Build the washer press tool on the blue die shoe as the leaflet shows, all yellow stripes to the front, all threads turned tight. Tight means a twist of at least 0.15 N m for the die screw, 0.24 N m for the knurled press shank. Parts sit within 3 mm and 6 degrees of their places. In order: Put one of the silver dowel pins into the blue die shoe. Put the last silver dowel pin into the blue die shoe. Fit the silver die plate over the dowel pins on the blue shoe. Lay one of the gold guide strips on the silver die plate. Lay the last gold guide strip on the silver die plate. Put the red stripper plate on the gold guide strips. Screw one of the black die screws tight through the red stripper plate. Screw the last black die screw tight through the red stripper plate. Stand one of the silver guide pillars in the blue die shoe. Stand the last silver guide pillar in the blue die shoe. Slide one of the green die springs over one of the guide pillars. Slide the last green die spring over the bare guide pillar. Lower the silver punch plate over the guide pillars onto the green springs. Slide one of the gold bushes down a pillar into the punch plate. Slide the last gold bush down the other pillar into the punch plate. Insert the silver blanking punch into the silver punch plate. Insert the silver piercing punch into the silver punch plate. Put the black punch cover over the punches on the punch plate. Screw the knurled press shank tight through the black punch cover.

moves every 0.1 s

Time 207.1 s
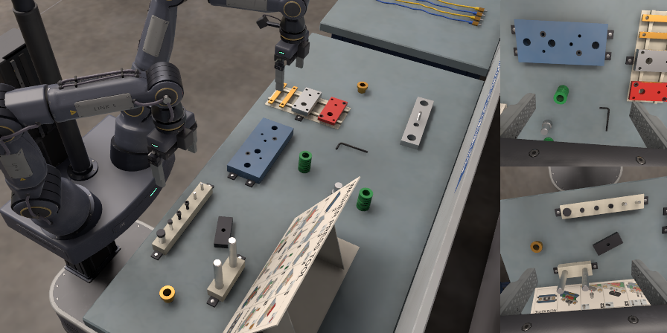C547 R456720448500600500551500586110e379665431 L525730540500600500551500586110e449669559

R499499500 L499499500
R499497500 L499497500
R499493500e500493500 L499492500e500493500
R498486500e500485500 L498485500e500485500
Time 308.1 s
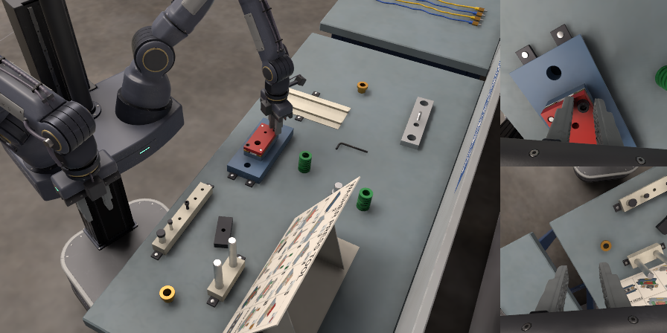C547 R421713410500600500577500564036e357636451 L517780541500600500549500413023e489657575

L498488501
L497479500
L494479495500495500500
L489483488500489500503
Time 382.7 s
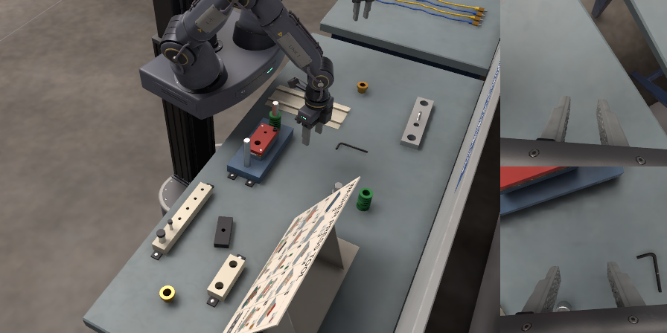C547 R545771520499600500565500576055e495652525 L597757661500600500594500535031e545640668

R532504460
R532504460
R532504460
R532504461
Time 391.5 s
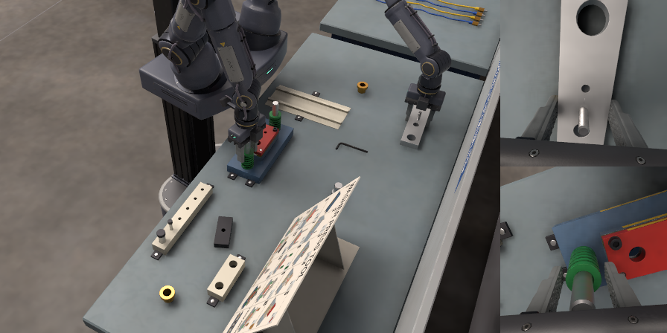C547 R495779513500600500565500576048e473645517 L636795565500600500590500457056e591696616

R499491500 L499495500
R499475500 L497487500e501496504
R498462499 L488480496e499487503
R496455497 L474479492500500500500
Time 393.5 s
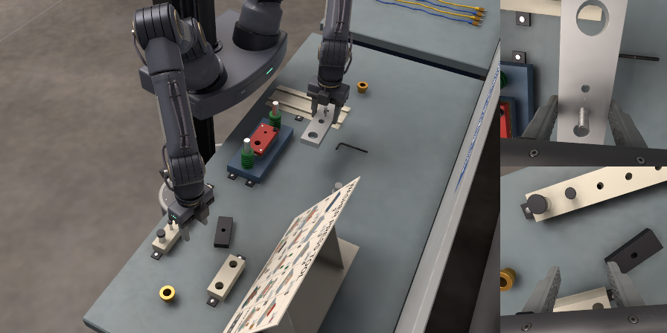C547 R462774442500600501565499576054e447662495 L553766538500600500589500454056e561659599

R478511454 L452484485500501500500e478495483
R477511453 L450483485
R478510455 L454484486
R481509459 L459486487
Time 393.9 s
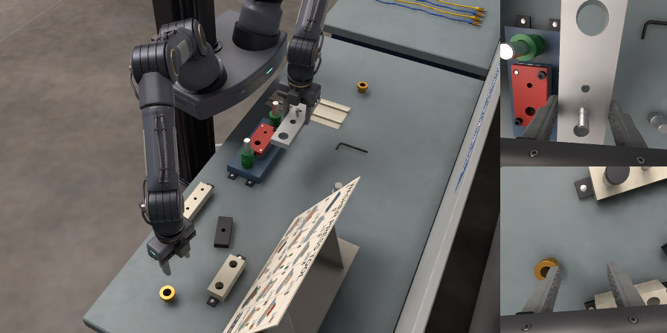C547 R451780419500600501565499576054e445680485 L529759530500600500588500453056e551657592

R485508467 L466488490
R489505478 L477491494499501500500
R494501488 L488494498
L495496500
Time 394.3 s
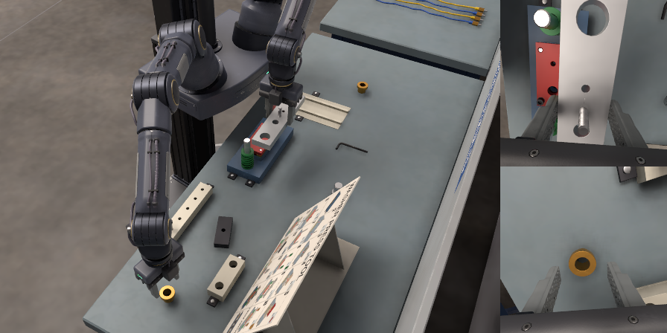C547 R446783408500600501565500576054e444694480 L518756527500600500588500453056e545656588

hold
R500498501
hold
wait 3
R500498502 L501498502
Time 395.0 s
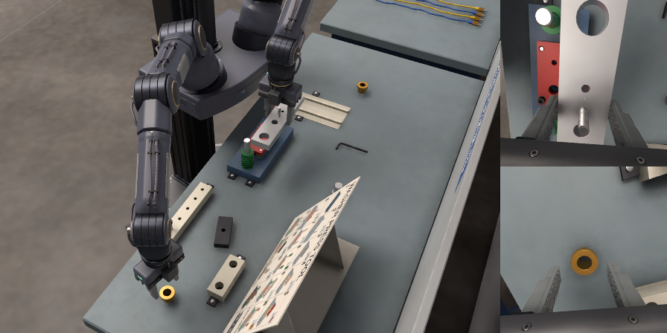C547 R446783408500600500565500576054e444694480 L518756526500600500588500453056e545656588

hold
hold
hold
R501508502 L493498505
R501517502 L486499509
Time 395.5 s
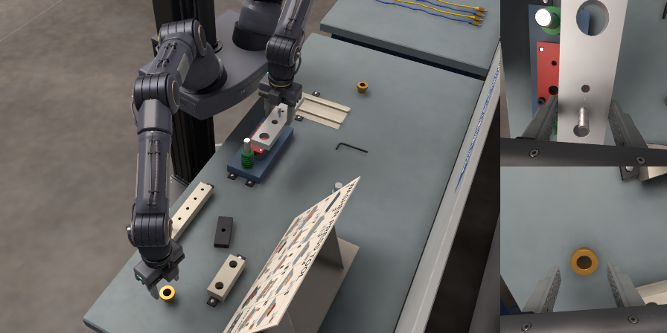C547 R446785408500600500565500576054e444695480 L517757527500600500588500453056e545656588

R500519502 L480500512
R500516501500500500460 L478502513
R500508501500500500460 L480504512
R500503502500500500460 L483506510
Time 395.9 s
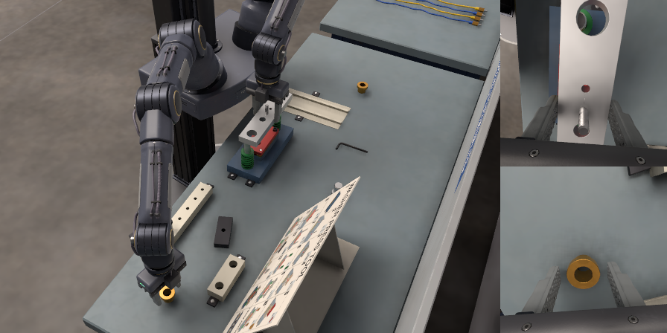C547 R446792408500600501565500576054e445700479 L509759532500600499588500453056e540654588

L491505506
R500499502499500500460 L497504503
R500498502499500500463 L500503501
L500505501
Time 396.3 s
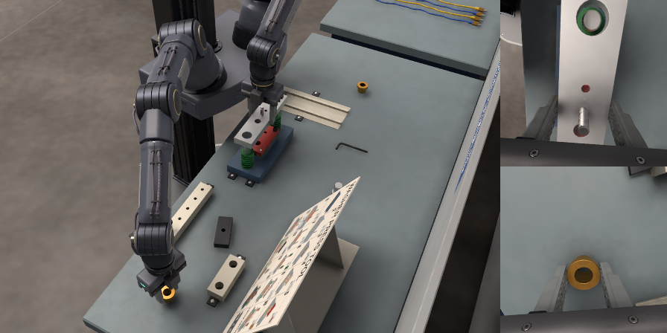C547 R446792408500600500565500576037e444699479 L506762533500600500588500453056e539655586

R500499501 L500514501
L500523502
L500522502
L500515501
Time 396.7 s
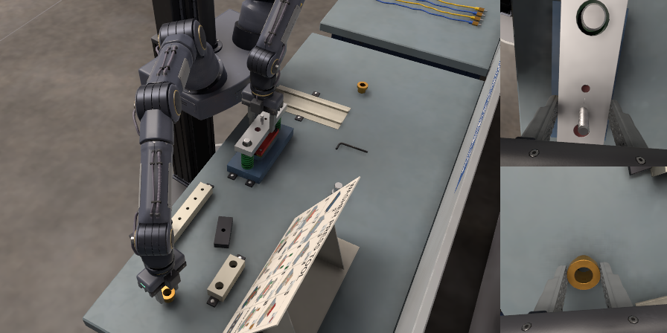C547 R446792408500600500565500576037e445700479 L506771533500600500588500453056e538659582

L499506501
hold
L500498502
hold
L500500501500500500510
hold
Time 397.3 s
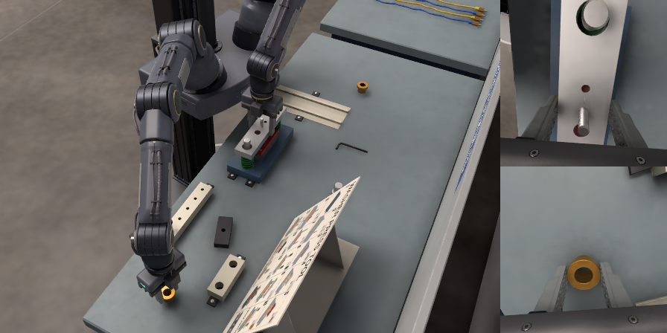C547 R446792408500600500565500576037e445700479 L506773533500600500588500453056e538660581

hold
hold
hold
hold
R500497502 L500497502
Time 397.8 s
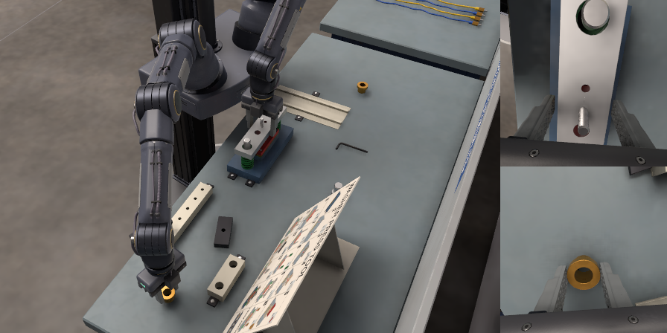C547 R446792408500600500565500576037e445700479 L506773533500600500588500453066e538660581

R501490503 L500485502
R503482507 L501472503
R508479520 L507472507
R514480534 L514478514500499500488
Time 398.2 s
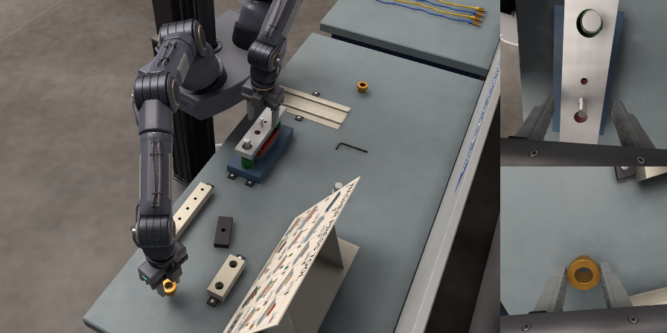C547 R448787412500600500565500576037e445690481 L507764534500600500588500453066e539655586

R519481543 L525484523500497500500
R521481548 L535487530500496500500
R522482549 L539493534500496500500e524489533
R522482550 L540497535500496500500
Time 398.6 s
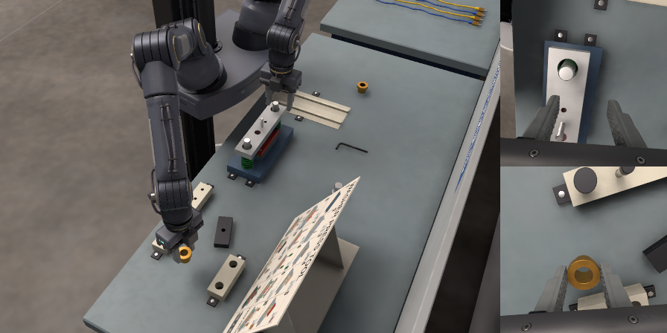C547 R456780428500600499565501576037e447669491 L519759544500600499590500457055e548649600

R521483549 L538502534501497500500
R521483550 L539507534501496500500
R521483549 L539511534500496500500
R522482549 L538513534500496500500
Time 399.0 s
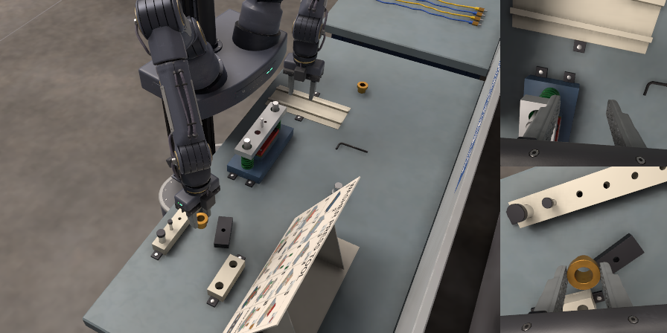C547 R467772452500600499565501576037e449654502 L539761560499600500593501462054e556647612

R521482549 L538513534500496500500
R522482549 L538514534500496499500
R522483549 L538514534500496499500
R521483548 L538513533500496500500
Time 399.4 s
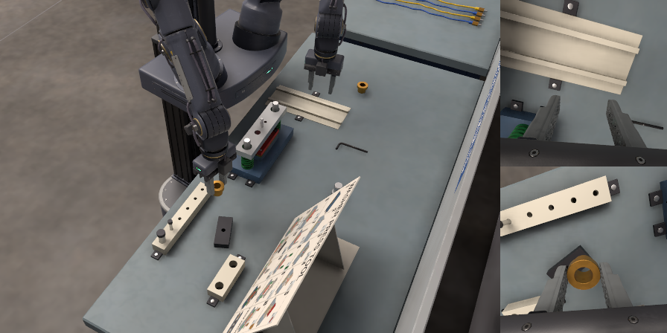C547 R477764473500600499565501576037e450644514 L556768574500600500595500468054e562647622

R521483549 L538513533500496500500
R521483549 L539514534500496499500
R521483548 L538513533500496499500
R522483549 L538513533500496500500
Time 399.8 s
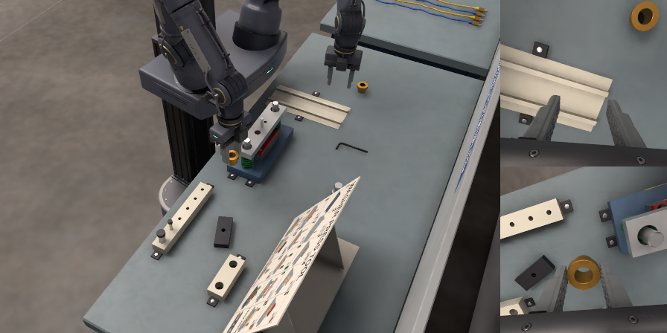C547 R486757494500600499565501576037e448637525 L573774588500600500597500474054e568650632

R520487545 L537513532500497500500
R518491540 L537514532500497499500
R513494530 L535513530500496499500
R508498519 L530511526501496500500
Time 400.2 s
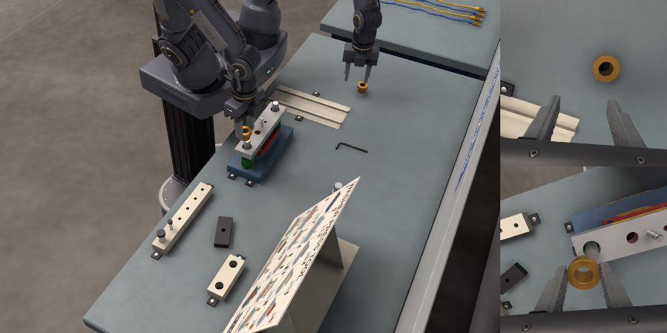C547 R494753511500600499565501576037e447635530 L590780602500600500598500479054e574655640

R503500509 L522507519
L513504512500499499500
L505501506
hold
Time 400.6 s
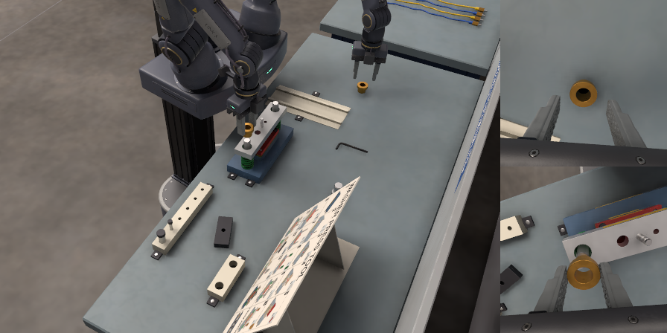C547 R495753513500600500565500576037e447635530 L597783608500600500598500482054e576657644

hold
hold
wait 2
R499500500 L498499499
hold
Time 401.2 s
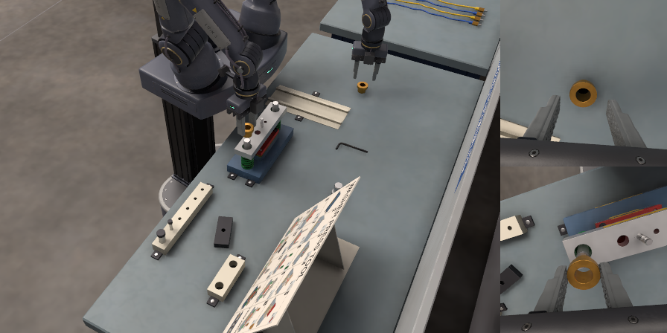C547 R495753513500600500565500576037e448635530 L597783608500600500598500482054e576657644

R498499500
hold
R499499500
R499501500 L499501500
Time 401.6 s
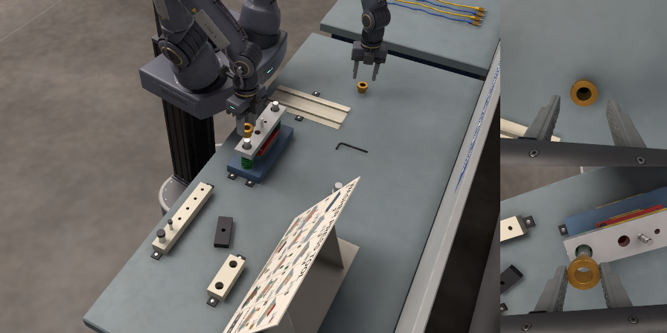C547 R495753513500600500565500576037e447635530 L596783608500600500598500482054e576657644

R499506501 L499509501
R499511501 L499518501
R500510501 L499520501
R500507500 L500516501500500500460
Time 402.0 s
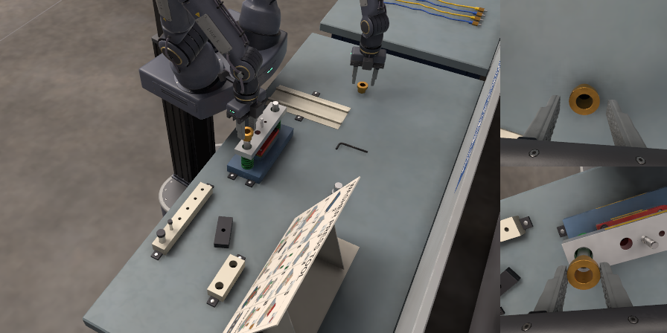C547 R495757513500600500565500576037e451636528 L596789608500600500598500482054e579661641

R499505500e504503493 L499509501500500500460
R498506501e504504492 L499503500500500500460
R498511501e510505492
R499515500 L500500500500500500460
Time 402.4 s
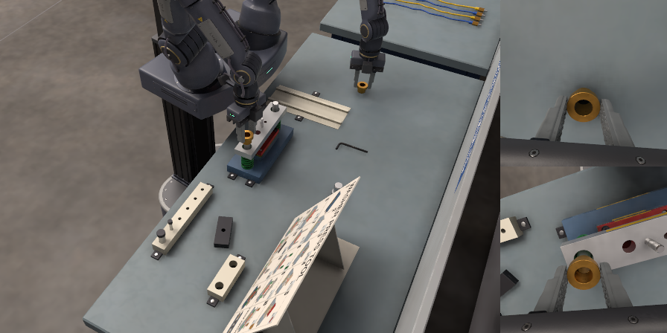C547 R495760513500600500565500576037e453637525 L596792608500600500598500482038e581663639

R499517501 L499500501500500500490
R499516501 L499500501500500500490
R500513501 L499500501500500500490
R500509500
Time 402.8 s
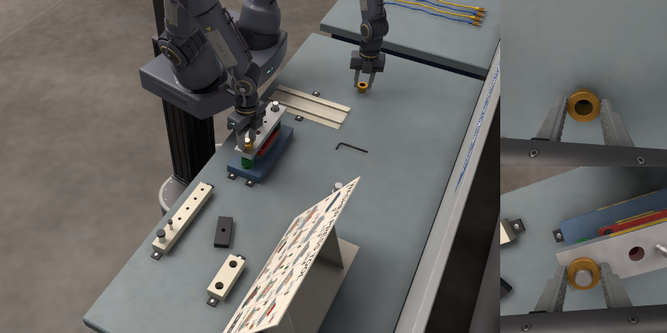C547 R495768513500600500565501576037e460640521 L596792608499600500598501482037e581663640

R500504501
R499501501
hold
R499500501501500500500
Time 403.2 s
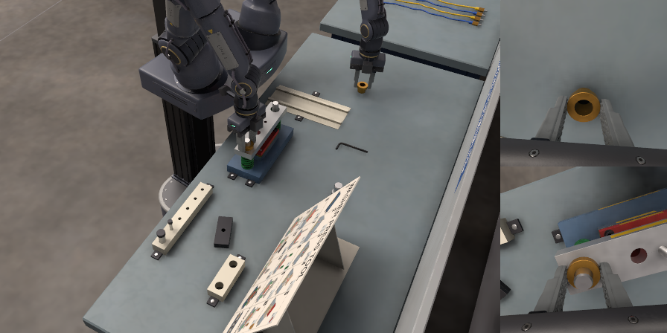C547 R495769513500600500565500576037e461640521 L596792608499600500598501482037e581663640

hold
hold
R499500501500500500511
hold
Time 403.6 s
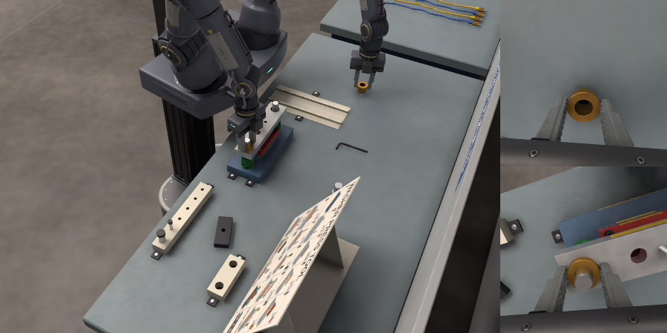C547 R495769513500600500565500576037e461640521 L596792608499600500598501482037e581663640

hold
hold
R500499500 L499498501
R500493500 L498492500
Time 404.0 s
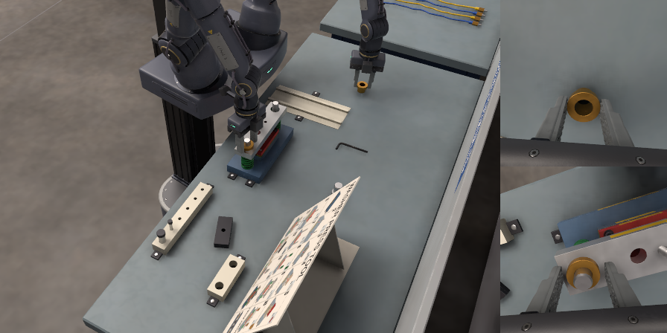C547 R495769513500600500565500576048e461640521 L596792608499600500598501482037e581663640

R499486500 L495484497
R498478500 L485479489
R498474500 L473479481e486484493
R495477495500503500500 L465480476e485484487
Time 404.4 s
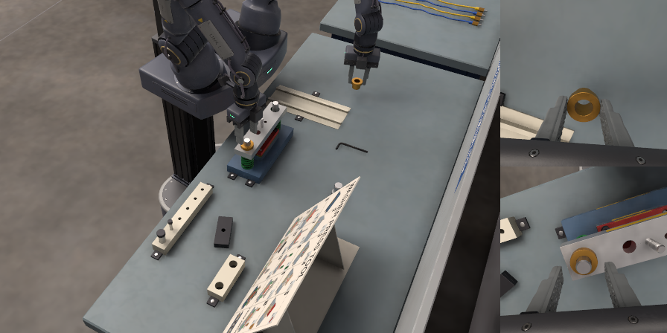C547 R495759513500600500565500576048e453637525 L588783602500600500598500482037e576657639

R489485488500506500489 L462481474e484484483
R481496478500511500500 L460481472e483485482
R474504470500516500500 L459481472
R471508466500518500500 L460481473
